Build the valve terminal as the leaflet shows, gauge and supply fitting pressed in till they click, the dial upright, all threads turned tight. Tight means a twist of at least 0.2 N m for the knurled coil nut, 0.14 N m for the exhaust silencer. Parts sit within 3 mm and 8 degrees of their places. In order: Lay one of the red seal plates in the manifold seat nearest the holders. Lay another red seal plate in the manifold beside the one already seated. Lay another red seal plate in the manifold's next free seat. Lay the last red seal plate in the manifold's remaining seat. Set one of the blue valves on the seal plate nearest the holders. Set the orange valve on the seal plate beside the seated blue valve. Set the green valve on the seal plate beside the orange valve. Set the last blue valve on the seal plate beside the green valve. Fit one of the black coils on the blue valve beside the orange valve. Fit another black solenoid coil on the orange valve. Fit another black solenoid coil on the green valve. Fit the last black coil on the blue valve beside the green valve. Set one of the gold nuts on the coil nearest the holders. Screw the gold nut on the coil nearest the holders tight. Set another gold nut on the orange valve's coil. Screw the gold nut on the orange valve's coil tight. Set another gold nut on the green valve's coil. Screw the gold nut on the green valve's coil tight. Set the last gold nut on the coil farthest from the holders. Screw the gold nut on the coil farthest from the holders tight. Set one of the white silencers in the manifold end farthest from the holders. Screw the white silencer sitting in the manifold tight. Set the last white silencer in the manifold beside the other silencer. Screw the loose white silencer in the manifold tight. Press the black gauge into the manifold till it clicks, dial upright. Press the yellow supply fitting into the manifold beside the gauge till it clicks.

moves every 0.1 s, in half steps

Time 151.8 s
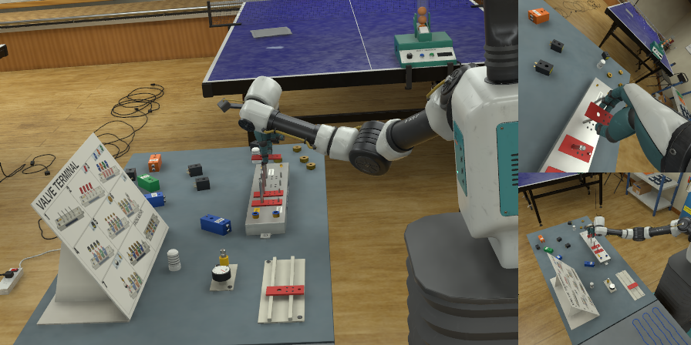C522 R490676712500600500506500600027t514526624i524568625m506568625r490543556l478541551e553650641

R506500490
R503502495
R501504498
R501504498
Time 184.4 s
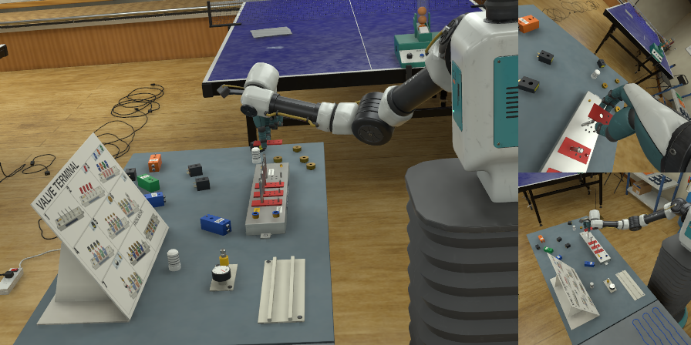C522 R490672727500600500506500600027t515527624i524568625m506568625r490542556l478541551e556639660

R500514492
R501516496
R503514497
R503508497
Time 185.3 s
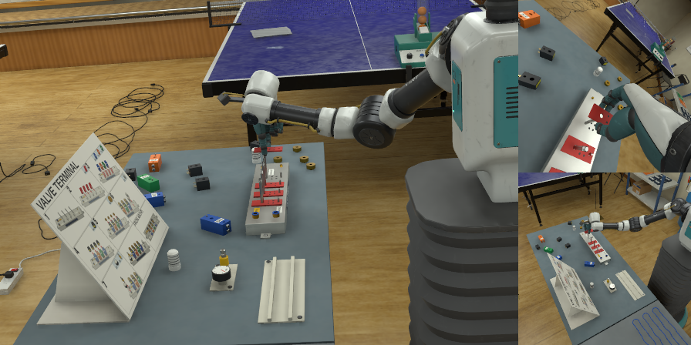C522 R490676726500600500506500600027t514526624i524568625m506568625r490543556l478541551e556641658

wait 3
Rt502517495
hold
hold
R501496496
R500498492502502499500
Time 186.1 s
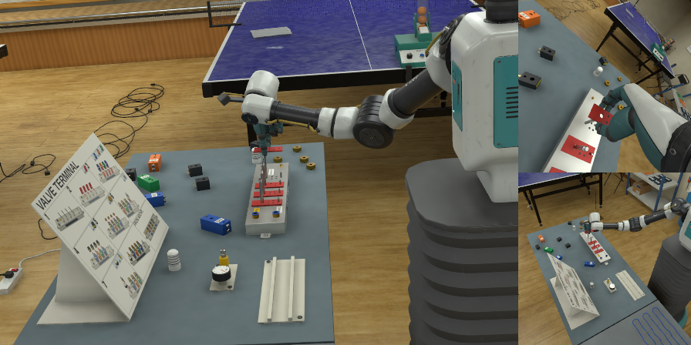C522 R490676726500600500506500600027t514526624i524568625m507568625r490543556l478541551e556641658

R500500492
R501504496
R504504499
R503504497t503516496m499491496
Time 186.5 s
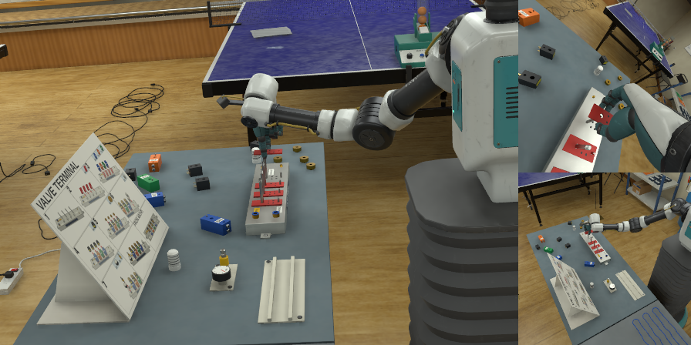C522 R489678726500600501507499600027t514526624i524568625m507568625r490543556l478541551e556642657

R501502498
R501502498
hold
hold
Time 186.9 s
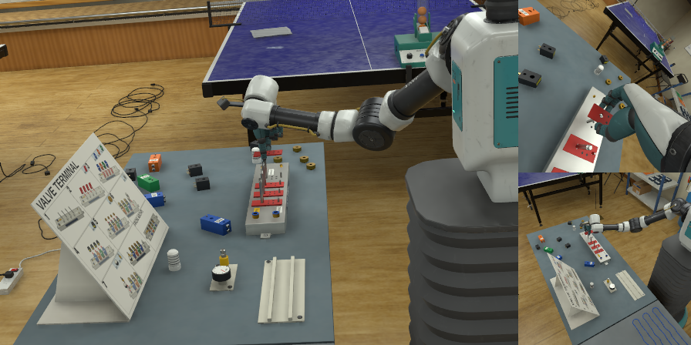C522 R489679726500600501507499600027t515526624i523568625m506568624r490543556l478541551e556642657

hold
hold
hold
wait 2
R503500497500494500500t500517495m500492498
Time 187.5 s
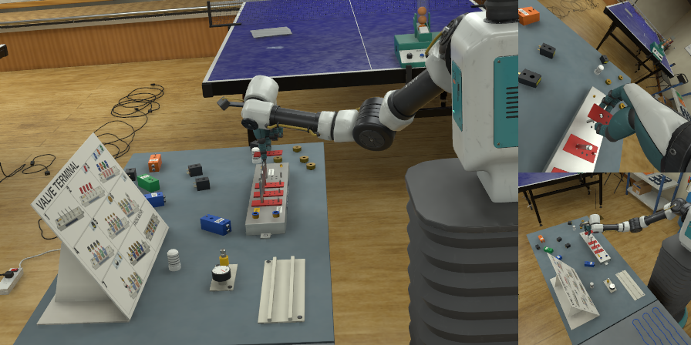C522 R489679726500600501507499600027t516526624i523568625m506568625r490543556l478541551e556642657

R503504497500490500500
R503504497500492500500
R501502498
R501502498
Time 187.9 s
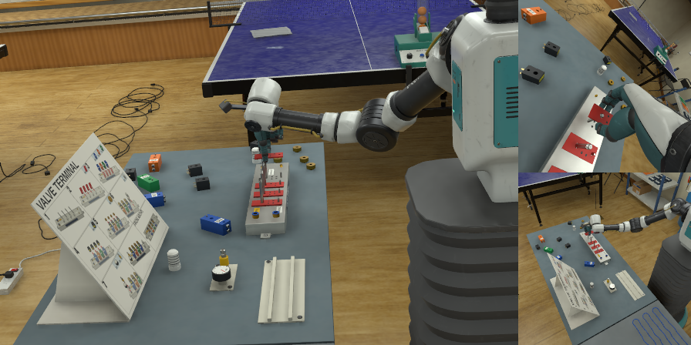C522 R490681726500600500502500600027t514526624i523568625m506568625r490543556l478541551e558643658

R501500498
hold
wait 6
R501498498
R501500498
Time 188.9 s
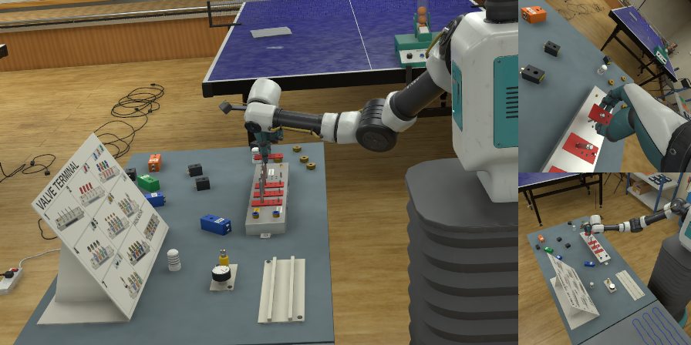C522 R490681726500600500502500600027t514526624i523568625m506568625r490543556l478541551e558643657

hold
hold
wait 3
Rt502516496m499491497
hold
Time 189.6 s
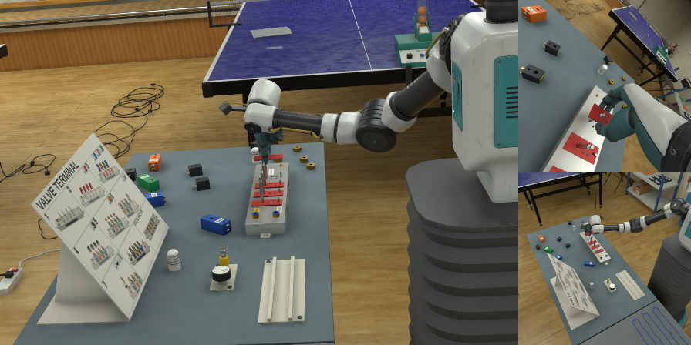C522 R489681726500600500502500600027t514526624i523568625m506568625r490543556l478541551e558643657

hold
R503500497500504500500
R503504497500508500500
hold
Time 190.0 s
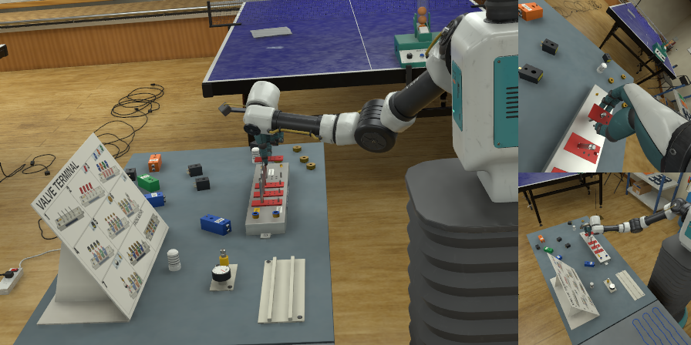C522 R490683725500600500505500600027t515526624i523568625m506568625r490543556l478541551e557643657

hold
hold
hold
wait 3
R501506498
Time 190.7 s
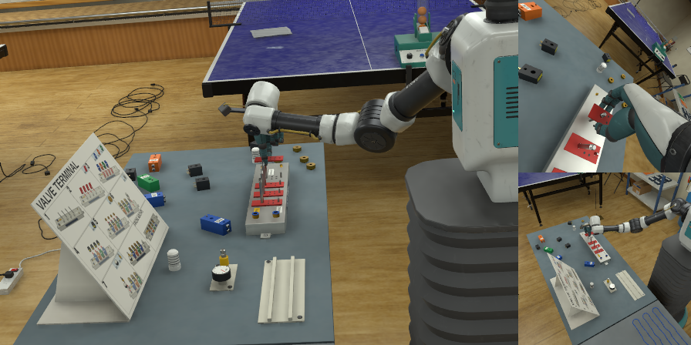C522 R490683726500600500505500600027t515526624i523568625m506568625r490543556l478541551e557643657

R502518499
R501522498500498500500
R501522498
R503522497
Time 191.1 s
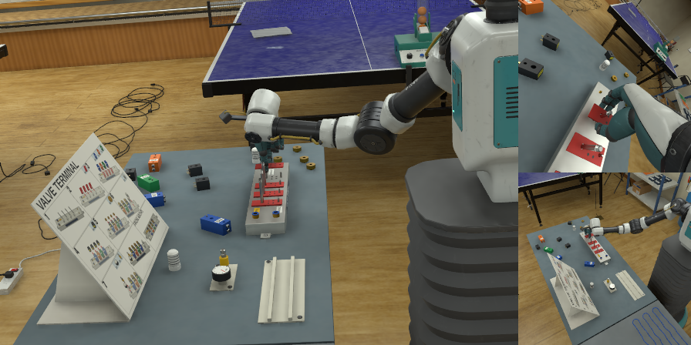C522 R490688726501600500504500600027t515526624i523568625m506568625r490543556l478541551e556644656

R501520498501498502500
R501512498
R504506499
hold
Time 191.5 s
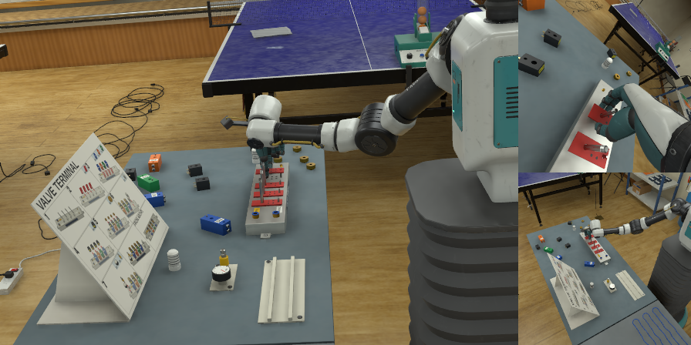C522 R490691726500600500503500600027t515526624i523568625m506568625r490543556l478541551e557645655

R501498498
R501496498
hold
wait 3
R501502498
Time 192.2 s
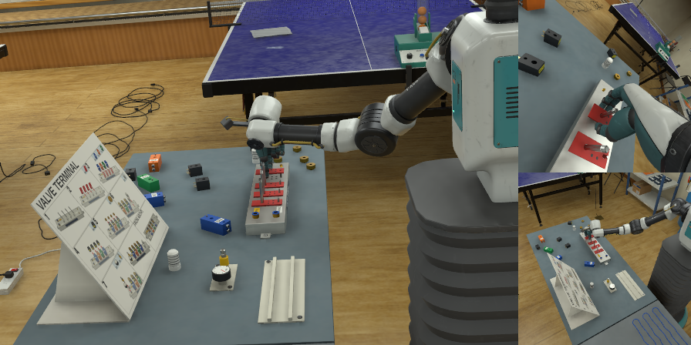C522 R490692726500600500503500600027t515526624i523568625m506568625r490543556l478541551e557645655

R501508498
R501508498
R504504499
hold
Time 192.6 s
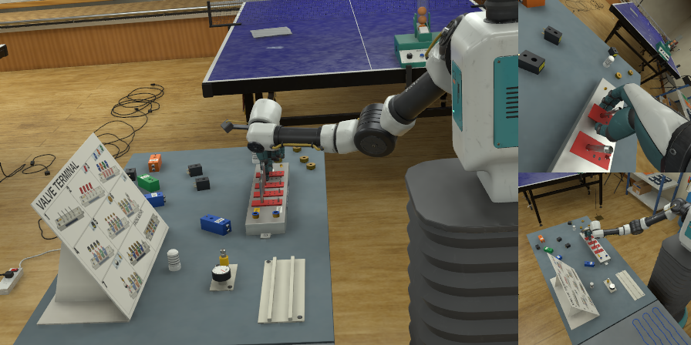C522 R490694726500600500503500600027t515526624i523568625m505568625r490543556l478541551e556645654

hold
R501498498t500508498i500496499m500496498
Rt499500500i500499500m500499500
Rt500498500i500502500m500502500
Rt500496500i500504500m500504500
Rt500494500i500506500m500506500r500499502l500499501
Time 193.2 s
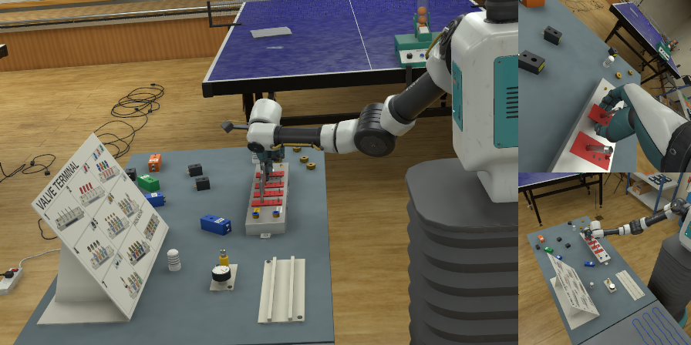C522 R490694726500600500503500600030t515524624i524570625m506569625r490543556l478541551e556645654

Rt500494500i500504500r500498504l500499504
Rt500494500r500499503l500499503
Rm501501500r500499506l501499506
Rm501501500l501499504
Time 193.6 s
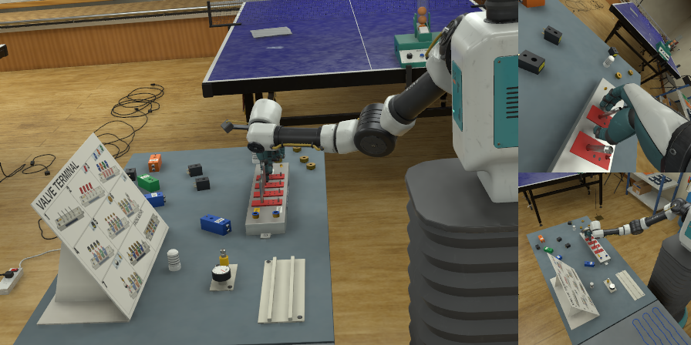C522 R490694726500600500503500600041t515518624i524574625m506574625r490541561l478540555e556645654

Rr500499505l501499504
hold
hold
R501484498t501497500i500502500m500503500r500500501
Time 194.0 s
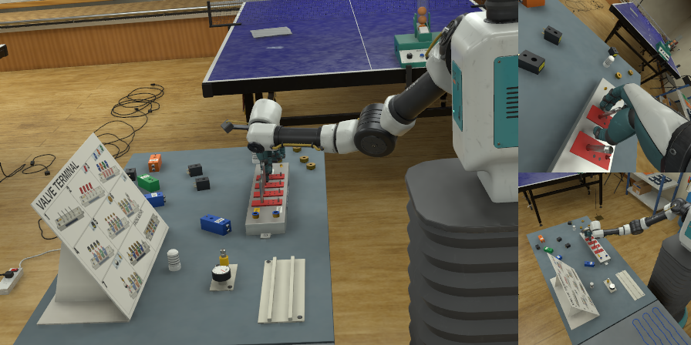C522 R490694726500600500503500600041t515518624i524574625m506574625r490540565l479539559e556645654

R501466498t501496501i500503500
R504438499t500499500i500502500
R504416499500498500500t500501500m500500501
R499406496500488500500m500499500
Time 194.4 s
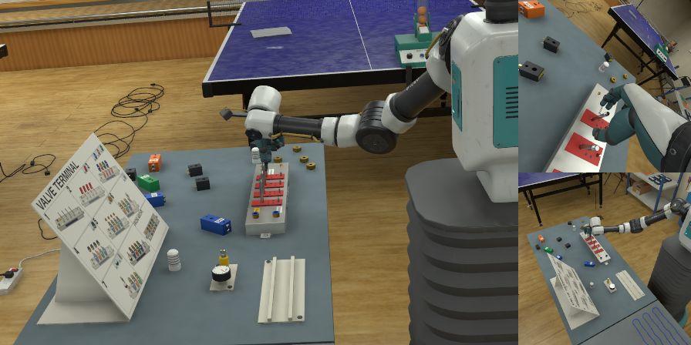C522 R490683726500600500503500600046t515516624i524577625m506577625r490540566l479539559e558643657

R494414491500474500500
R488442485500454500500t500501500
R480470480500436500500
R482488478500426500500
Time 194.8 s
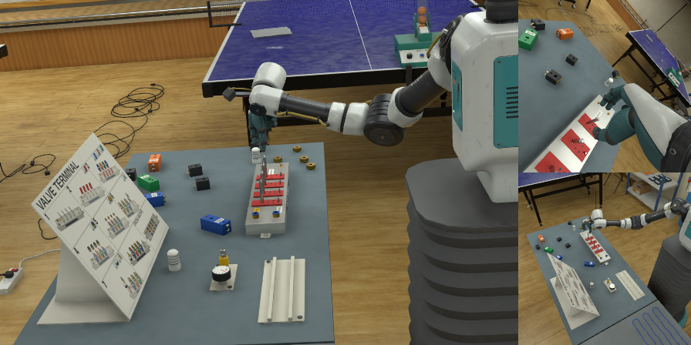C522 R486671723500600500471500596044t515517624i524577625m506576625r490540566l479539559e564642663

R486494477500424500500
R490496478500424500500
R496496476500426500500
R502496477501426502500
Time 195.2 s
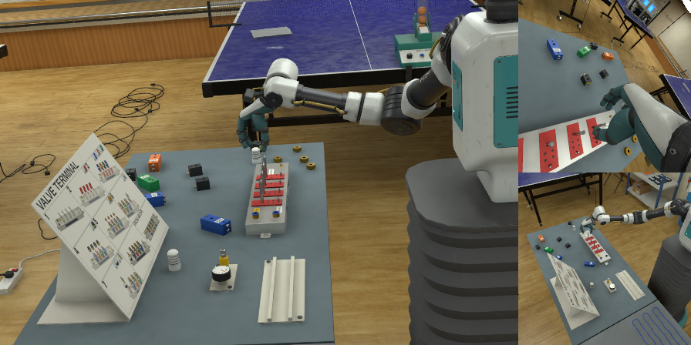C522 R484670719501600501424500565044t516517624i524577625m506576625r490540566l479539559e575638671

R508496477499424502500
R515496477498426501500
R518496476500426500500
R522496475500424500500
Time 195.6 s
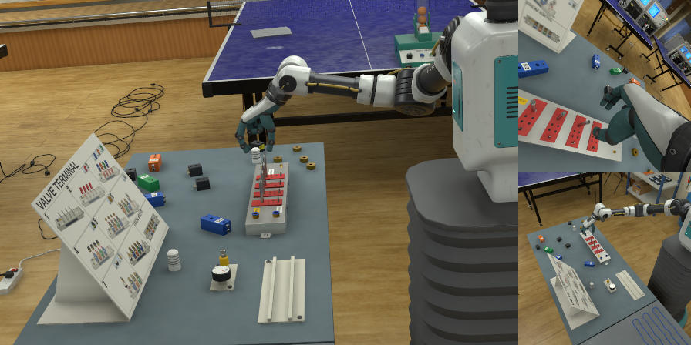C522 R486671714501600501402501521044t516517624i524577625m506576625r490540566l479539559e583630678

R527496476498424501500
R531496477498424501500
R533496477498428501500
R534496479498432501500
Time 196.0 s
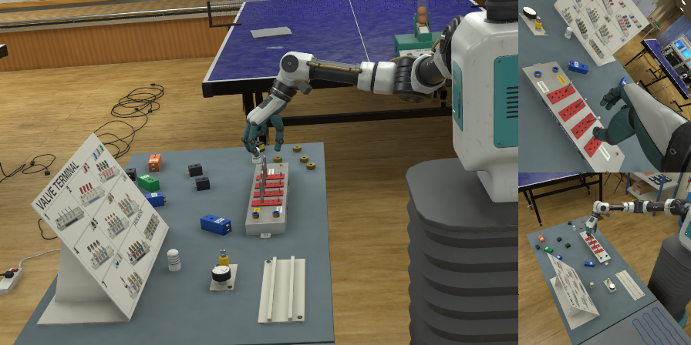C522 R492670709500600500409501459044t516517624i524577625m506576625r490540566l479539559e582624681

R532496481500442500500
R525496485500458500500
R516496490499474498500
R509496494499488498500
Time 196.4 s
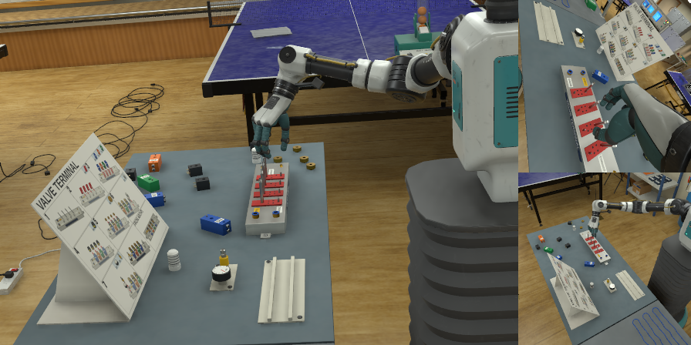C522 R497670706500600500427500432044t516517624i524577625m506576625r490540566l479539559e578624681

hold
hold
hold
hold
B499498502
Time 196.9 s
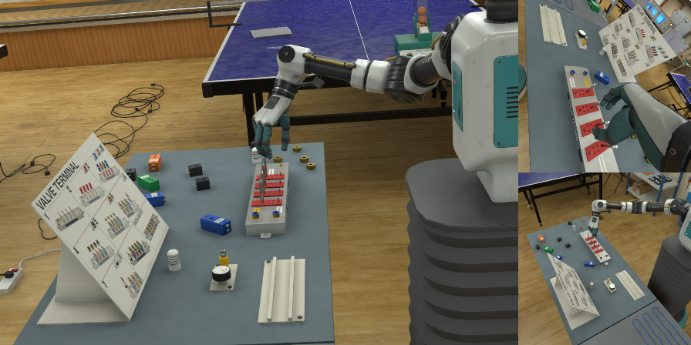C522 R497670706501600500428501431044t516517624i524577625m506576625r490540566l479539559e578624680

B498495504
B497493507
B496491509
B495488511
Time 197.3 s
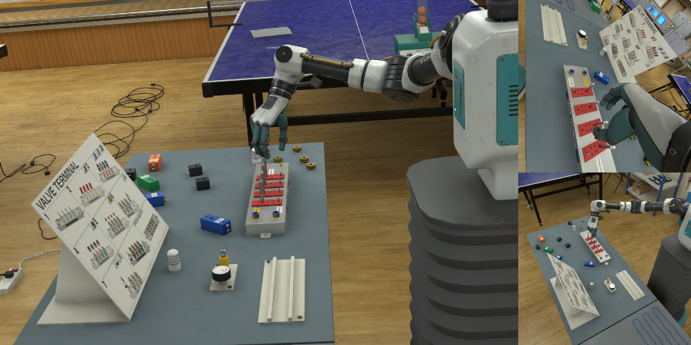C522 R495670707501600500429501429044t516517624i524577625m506576625r490540566l479539559e577624683

B494486513
B493484515
B493482517
B492480520
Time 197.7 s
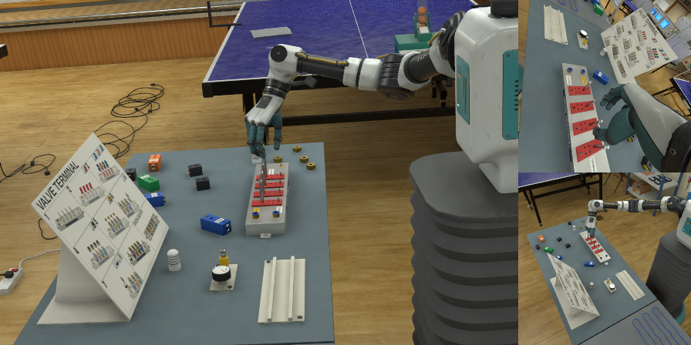C522 R492670709501600500433501426044t516517624i524577625m506576625r490540566l479539559e575624688

B491478522
B490476523
B489474524
B489472526
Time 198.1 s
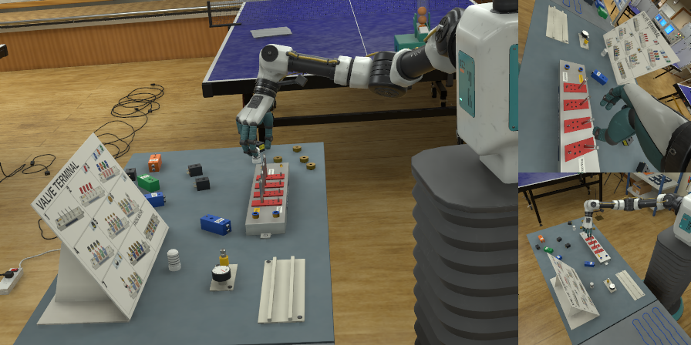C522 R486670712501600500438501421044t516517624i524577625m506576625r490540566l479539559e570624697

B488470529
R501498498 B487469530
B487467532
B486465533
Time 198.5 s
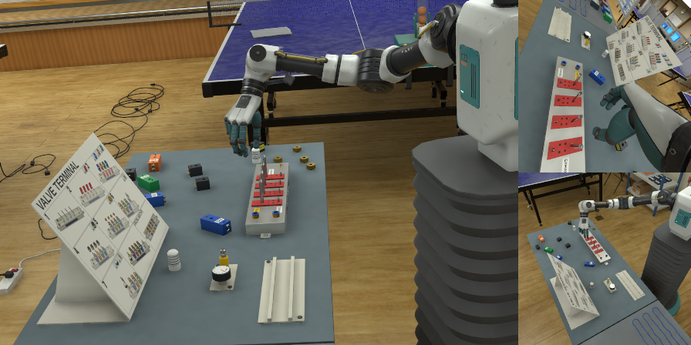C522 R479670714501600500446501416044t516517624i524577625m506576625r490540566l479539559e564624707

B486465533
B485463535
B485462536
B485462537
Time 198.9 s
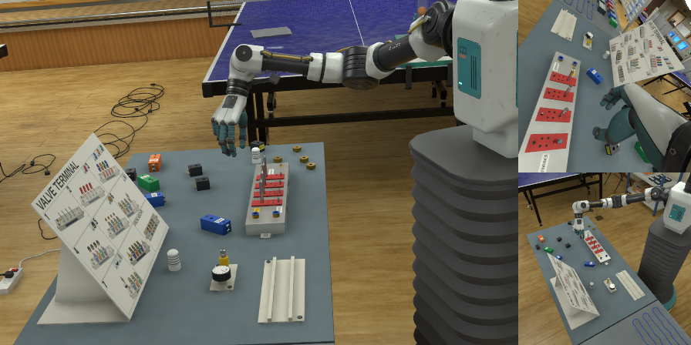C522 R470670717501600500456501410044t516517624i524577625m506576625r490540566l479539559e556624719

B485461537
R501496498 B484460538
B484459539
B484459539
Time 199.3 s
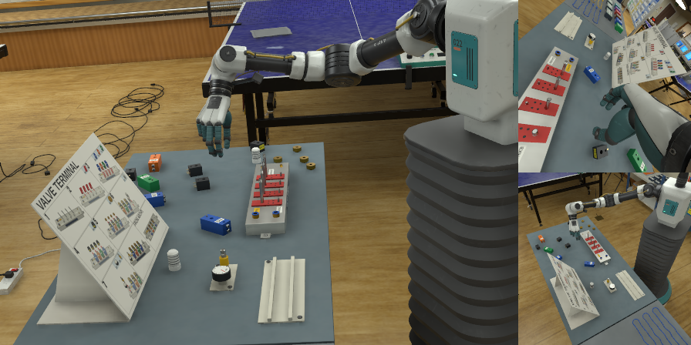C522 R460670718501600500466501406044t516517624i524577625m506576625r490540566l479539559e545624730

B484458539
B484459539
B484458540
B484459540
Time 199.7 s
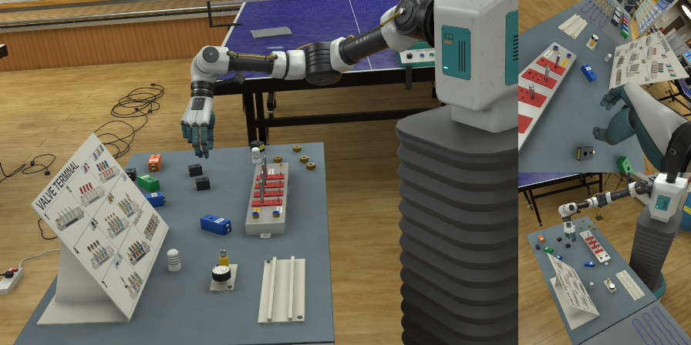C522 R450670718501600500478501402044t516517624i524577625m506576625r490540566l479539559e533624740

B484459539
B484460538
B484459538
B484461537
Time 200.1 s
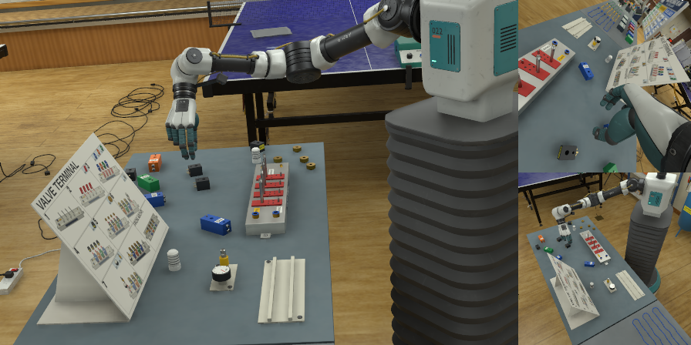C522 R441670717501600501488501401044t516517624i524577625m506576625r490540566l479539559e520624749

B485462536
B485462536
B485463535
B486465534
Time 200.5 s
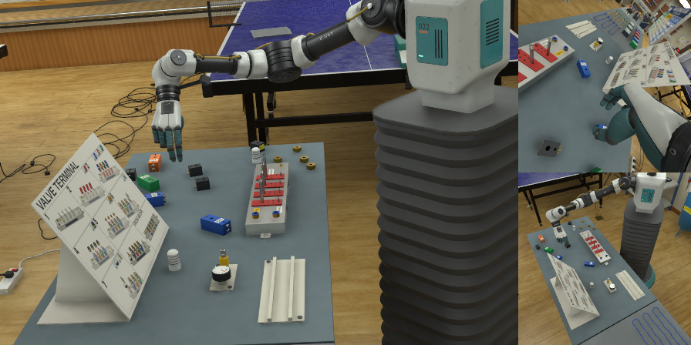C522 R431670716501600501501501400044t516517624i524577625m506576625r490540566l479539559e507624756

B487467532
B487468531
B488469529
B488471528
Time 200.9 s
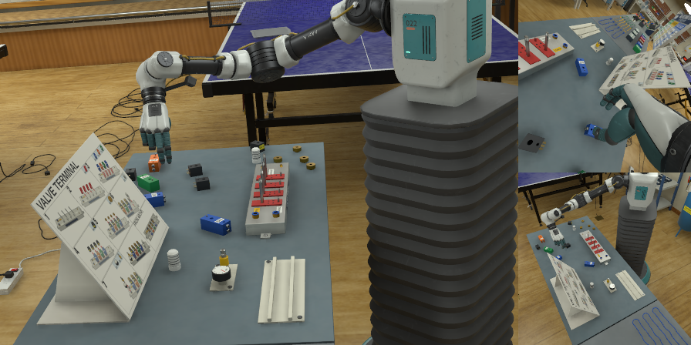C522 R423670713500600501510501401044t516517624i524577625m506576625r490540566l479539559e495624760

B489473526
B489474525
B490476523
B491478521
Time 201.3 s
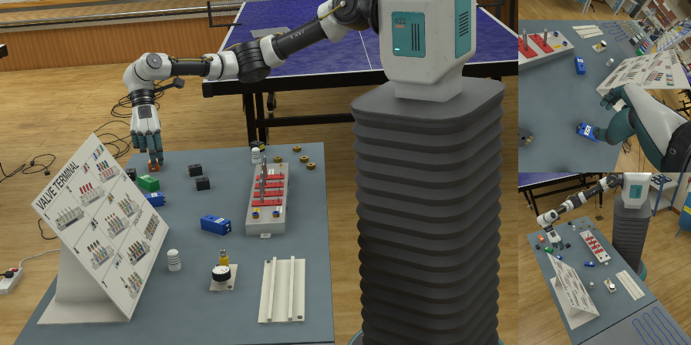C522 R418670711500600501517500402044t516517624i524577625m506576625r490540566l479539559e485624763

B492480519
B493482517
B494485515
B494487513
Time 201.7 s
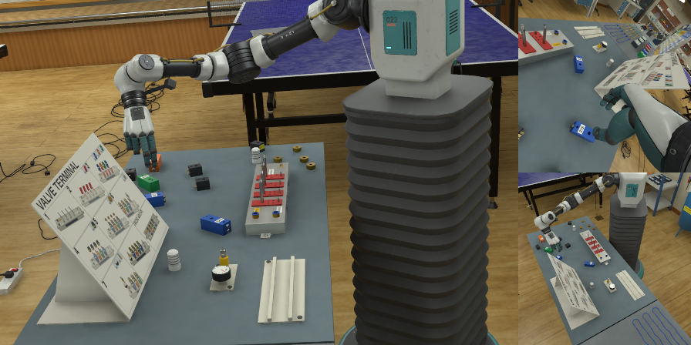C522 R414670709500600501522500402044t516517624i524577625m506576625r490540566l479539559e478624765

B495489510
B496491508
B498494506
B499496504
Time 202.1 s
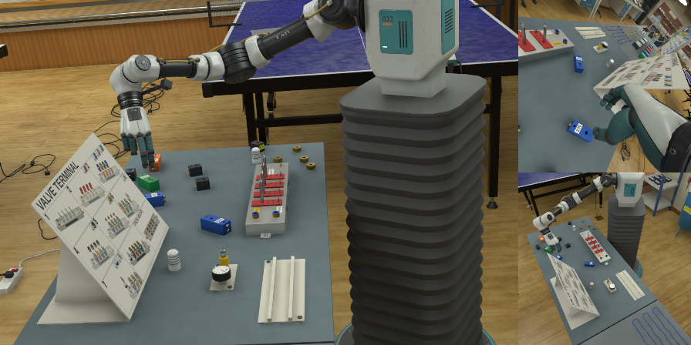C522 R412670708500600501525500403044t516517624i524577625m506576625r490540566l479539559e474624765

hold
hold
hold
R505506503
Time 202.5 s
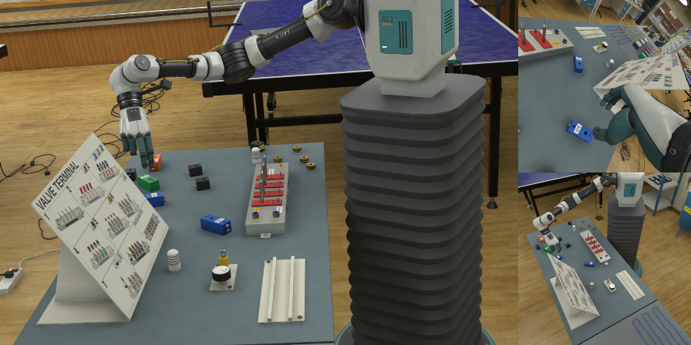C522 R412670708500600501525501403044t516517624i524577625m506576625r490540566l479539559e474624765

R503520505
R504542507500502500500
R505556509
R506560509498502501500
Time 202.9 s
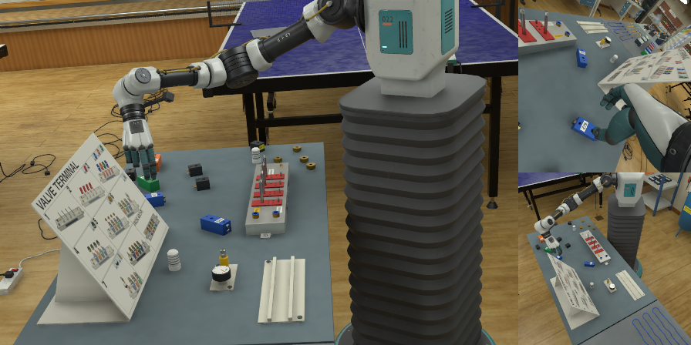C522 R412679709501600501524500403044t516517624i524577625m506576625r490540566l479539559e475627765

R506552509
R506536507501502502500
R505520503
R502506501
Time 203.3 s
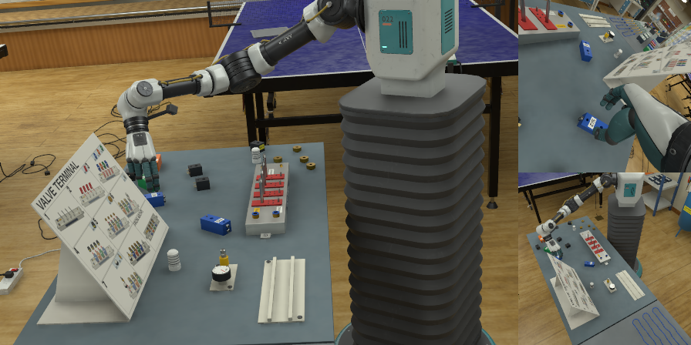C522 R413689710500600500523500403044t516517624i524577625m506576625r490540566l479539559e477630764

hold
hold
R504496499
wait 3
R497496503
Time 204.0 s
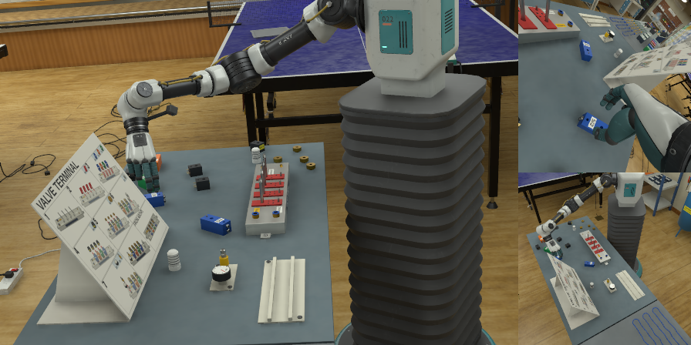C522 R413689710500600500523500403044t516517624i524577625m506576625r490540566l479539559e477630763

R488496503
R478502504
R474510505500502500500
R484518502
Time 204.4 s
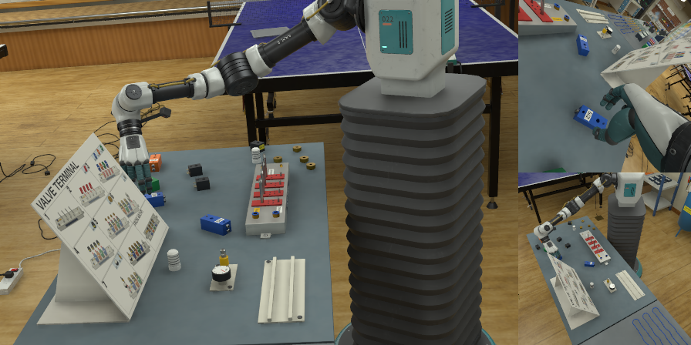C522 R407691711500600500522500402044t516517624i524577625m506576625r490540566l479539559e475630755

R496526501
R502528501
R504524501
R506516500
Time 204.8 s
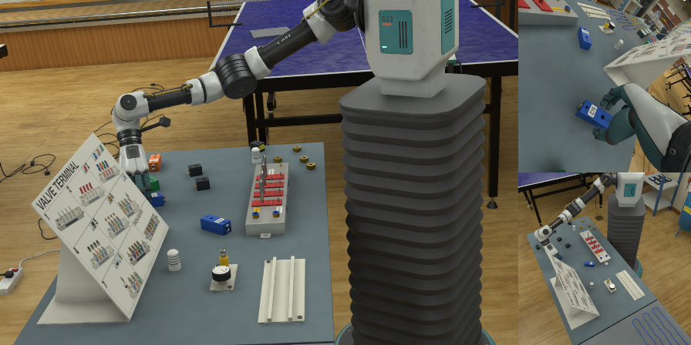C522 R407697711500600500522500402044t516517624i524577625m506576625r490540566l479539559e474629748

R506506500
R504500501
hold
R506494500
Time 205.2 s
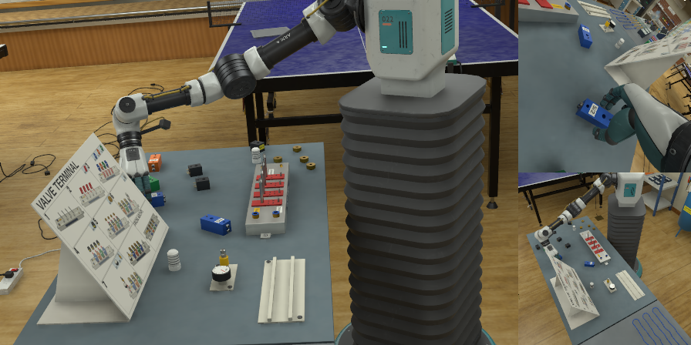C522 R406698711500600500522500402044t516517624i524577625m506576625r490540566l479539559e474629746

hold
hold
hold
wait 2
R509494502
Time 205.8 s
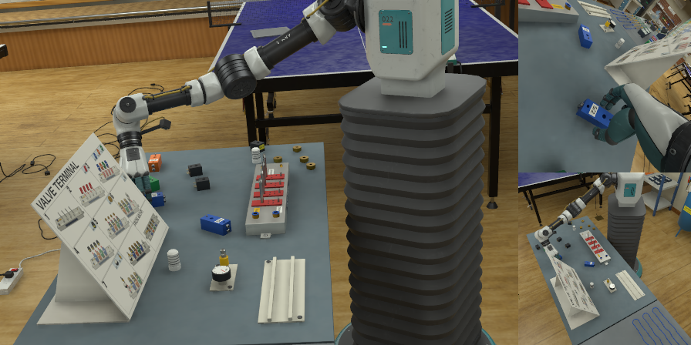C522 R407698711500600500522500402044t516517624i524577625m506576625r490540566l479539559e474629746

hold
R507494502
hold
hold
Rt499512500i500488500m500488500
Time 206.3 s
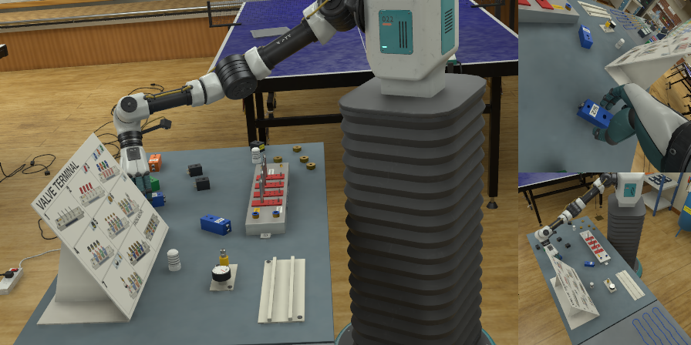C522 R407698711500600500522500402044t516517624i524577625m506576625r490540566l479539559e474630748

hold
Rt500511500i500487500m500488500
Ri500491500m500497500
Rt501513496i499495498m499495497r500500499l500500499
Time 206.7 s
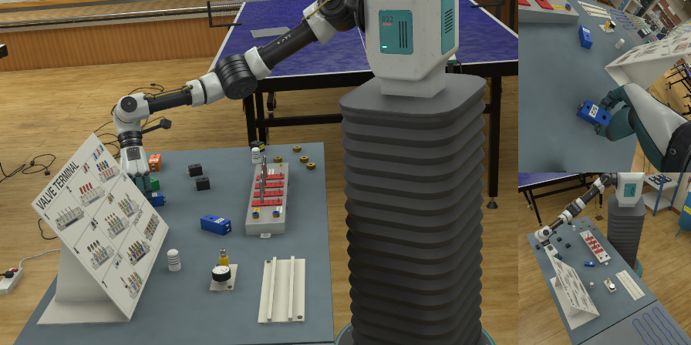C522 R407698711500600500522500402026t515524625i524565626m507566626r490540566l479539559e474630748

Rt503527491i498490496m499489495r500500497l500500498
Rt504536485i497485494m499485493l501500497
Rt504534486i498484494r500500497
R506488500t504534486i498481494m499482493r500500497l501501497
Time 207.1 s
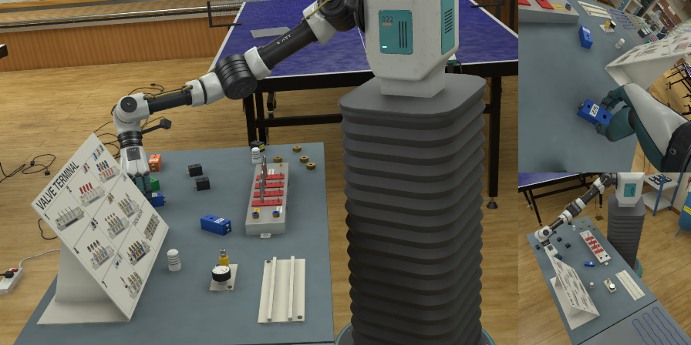C522 R407698711500600500522500402024t515527624i524566626m506566625r490540563l479539557e474630748

R506474500
R505452503r500500497l500500498
R505426503m500482492r500500497l500500498
R510408497
